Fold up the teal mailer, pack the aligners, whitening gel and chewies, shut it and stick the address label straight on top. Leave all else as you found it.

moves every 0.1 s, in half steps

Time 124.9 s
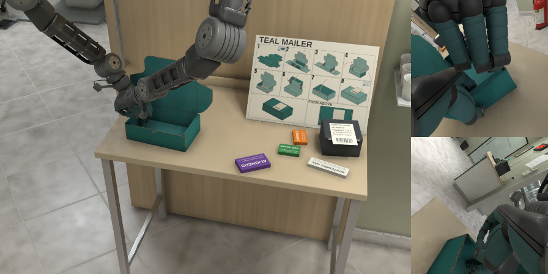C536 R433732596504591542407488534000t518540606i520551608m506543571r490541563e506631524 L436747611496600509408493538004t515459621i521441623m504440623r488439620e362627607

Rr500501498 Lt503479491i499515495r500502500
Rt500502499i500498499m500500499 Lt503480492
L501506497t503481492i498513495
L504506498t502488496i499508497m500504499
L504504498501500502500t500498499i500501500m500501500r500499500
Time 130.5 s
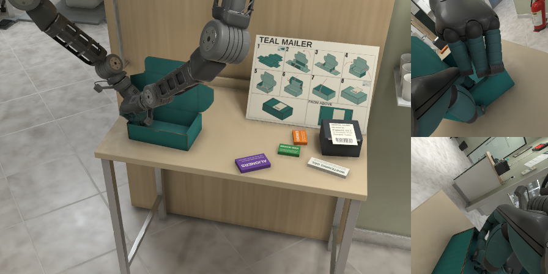C536 R436737597502591542407487534000t517539605i520551606m506543569r490542561e508634528 L437748612498600508408495540003t516458622i521440624m504440624r487441621e363628610

R513470494497500497500t501500501i500502502m500500501r500499501 Lt499485494i499513496m500506498r500501500e506502493
R530458493492500497500t500496501i499507501m500500502r500499504 L500506500500498500500t499491496i499508497m500504498r500501500
R562464487483502497500t500488501i498515501m500500505r500499505 L501504502500496500500t500497499i500503499m500501499r500501500
R586472486475506498500t500494500i499508500m500500505e596498483 L501502502499496498500t501500500i500499500m500499500r500499500
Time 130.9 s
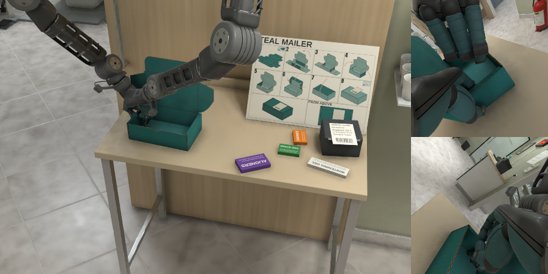C536 R442731595504593536407491535002t517534606i519559608m506543571r490540564e517633523 L437748611499600508408496538005t516460622i521440625m504440624r487441622e363628609

R591478498462510504500t499489500i498513500m500500502e602506507 L503500501499496498500t500502500i500497500m500497500r500497499
R577482509455514507500i499508500m500500501e591514531 L503496501499496498500t500500499i500499500m500499500r500499499
R550486519458514510500e564516539 L503492501499496498500t500502500i500497500m500497500r500497500
R528492518468510508500 L501484502499496498500t500509501i500494500m500494500r500493500
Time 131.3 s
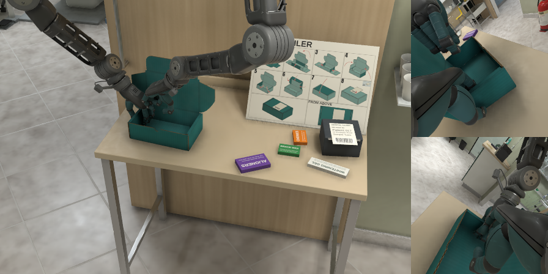C536 R458727595502600508411499545018t516524606i517571608m506543574r490540566e536635527 L438747612500600508407497536010t516462622i521437625m504437624r487438621e363627609

R509496511483506506500i500500499 L499470498t499512502m500494501
L499458498500498500500t499512502i500495501m500495501r500493500
R499502498i500499500 L499446498
L495438502501502497500t500507500i500495500m500495500r500494500
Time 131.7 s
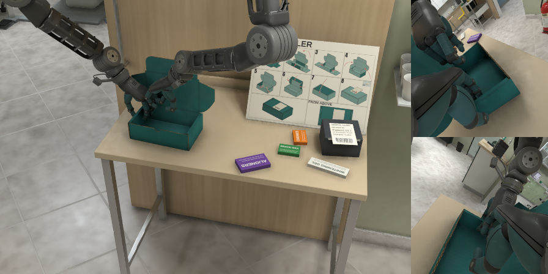C536 R459726596500600500412500547018t516524606i517570607m506543574r490540566e537636530 L438739611501600507406498534029t515475624i521430626m504431625r487430621e358623606

L481432502506514495500t500510500i500491500m500491500r500491500
L462428499511528491500t500505500i500496500m500496500r500496500
L442426498517544484500t500514500i500487500m500487500r500488500e434422587
L428428500521554479500t500505500i500496500m500495500r500496500
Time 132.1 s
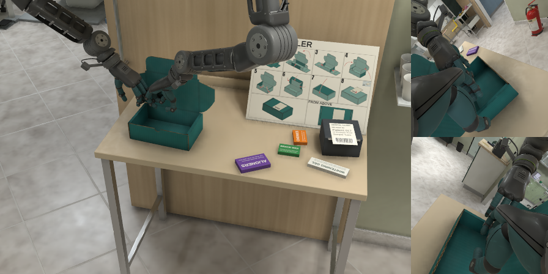C536 R459726596500600500412500547018t516524606i517570608m506543574r490540566e537636530 L431724611509599514414501551047t515484624i521422626m504422625r487421621e346611615

L432440500520550480500t500513500i500487500m500487500r500487500
L441454500515540484500
L450462501515534489500
L454466501513530490500e483450521
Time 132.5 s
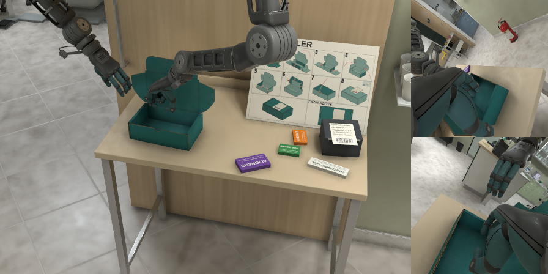C536 R459726596500600500412500547018t516524606i517570608m506543574r490540566e537636530 L419712612526594521434501575072t515496624i521410626m504410625r487409621e340595635

L462470499511528491500e483456501
L471478500507520492500e488468499
L487488501505510496500
hold
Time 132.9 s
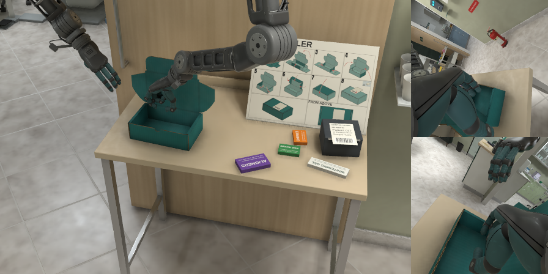C536 R459726596500600500412500547018t516524606i517570608m506543574r490540566e537635530 L413707612534592522446500584073t515497624i521409626m504410625r487408621e337588635

hold
hold
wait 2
Rt501498504i499503505m500500503r500500501
Rt501490513i499513514m499501518r500498512
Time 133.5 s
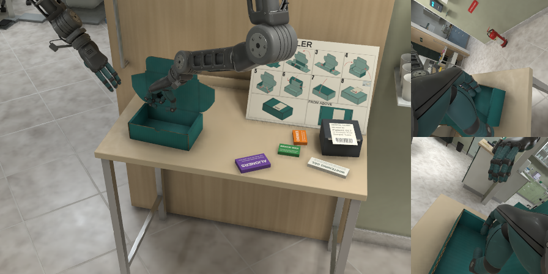C536 R459726596500600500412500547019t517523607i517571609m506543575r490540566e537635530 L413707612534591522446500584073t515497624i521409626m504410625r487408621e337588635

Rt501478517i501526516m498520540r498508536
Rt500470512i503529510m498550545r497542553
Rt500476504i505517503m499559530r497559542
Rt498487500i504506500m500543510r498554517
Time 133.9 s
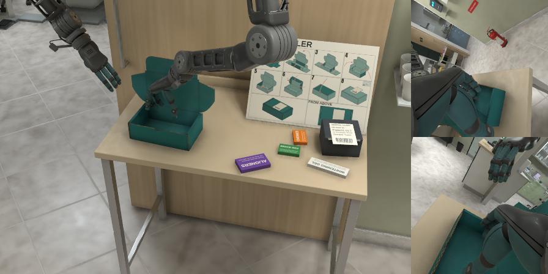C536 R459726596500600500412500547087t517493624i519603625m504587625r487575622e537635530 L413707612534591522446500584073t515497624i521409626m504410625r487408621e337588635

Rt498494499i502503499m500519500r501529500
Rm500506499r501513498
R501500497t499501500i500501499m500500499r501504499
R509496485500504500500i500499500m500499500
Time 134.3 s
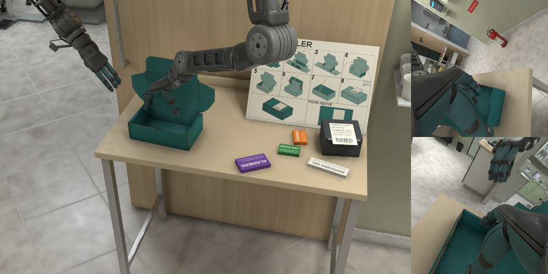C536 R459726596500600500412500547096t515488623i521605624m504606625r488605622e537635530 L413707612534591522446500584073t515497624i521409626m504410625r487408621e337588635

R520492467500510500500t500503501i500498501m500497500r500498500
R537488437500518500500
R554484414500524500500t500503501i500497501m500497500r500497500
R570486403500530500500
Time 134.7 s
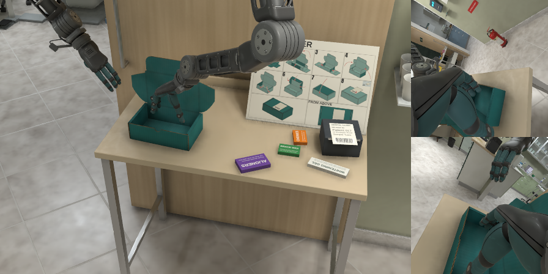C536 R466724584500600500418500557096t515491624i521603625m504603625r488603622e540627517 L413707612534591522446500584073t515497624i521409626m504410625r487408621e337588635

R582494410500532500500t500503500i500497500m500497500r500497500
R596508426500534500500t500505501i500498500m500498500
R609522444502534499500t500502500i500498500m500497500r500497500
R619532453499532498500t500505501i500497501
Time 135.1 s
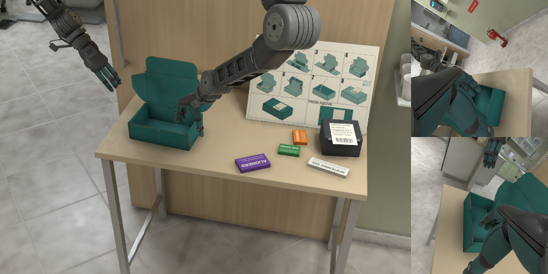C536 R486725568499600500434499575089t515496625i521599626m504600625r488600622e544612503 L413707612534591522446500584073t515497624i521409626m504410625r487408621e337588635

R622536458499532498500t500501499i500497500m500496500r500497500
R623536462499534498500t500506501i500497501m500498501
R621536461500534500500t500500499i500499499m500497500r500497500
R616536465500532500500t500504501i500499500
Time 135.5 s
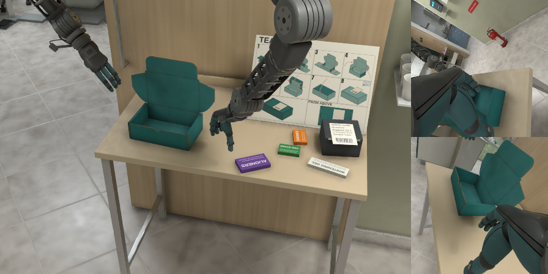C536 R512732560499600500454500589081t515500625i521596626m504596626r488597622e549607500 L413707612534592522446500584073t515497624i521409626m504410625r487408621e337588635

R608532467501528497500t500498499i500500499
R581524475501522497500t500504500i500499500m500499500
R552516483500514500500t500498499i500500499m500501500
R524508494500506500500
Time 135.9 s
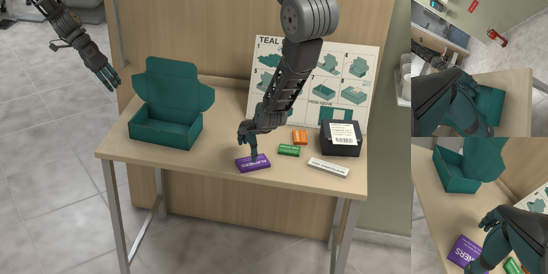C536 R530738554500600500470500595078t516501625i521595625m504595625r488596622e553606501 L413707612534592522446500584073t515497624i521409626m504410625r487408621e337588635

hold
hold
hold
R501506502i500500501
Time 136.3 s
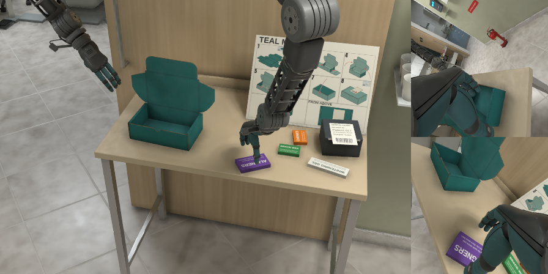C536 R531738554500600500470500595082t515499624i521595625m504596625r488596622e553606501 L413707612534591522446500584073t515497624i521409626m504410625r487408621e337588635

R501514502
R501524502500502500500
R498530501
R498530501
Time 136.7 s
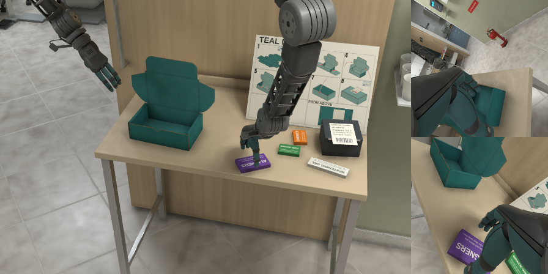C536 R531742554500600500471500596082t515499624i521595626m504596625r488596622e551610503 L413707612534592522446500584073t515497624i521409626m504410625r487408621e337588635

R498528501
R502526499
R502522499
R500516500
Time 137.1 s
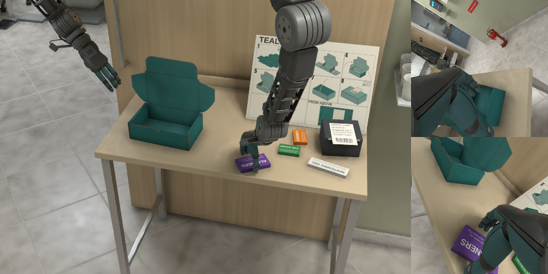C536 R531748554500600500471500596082t515499624i521595626m504596625r488596622e550614507 L413707612534591522446500584073t515497624i521409626m504410625r487408621e337588635

R500510500t500506500i500497500m500495500r500496500
hold
R500502500t500506500i500497500m500495500r500496500
Rt500505500i500497500m500495500r500496500
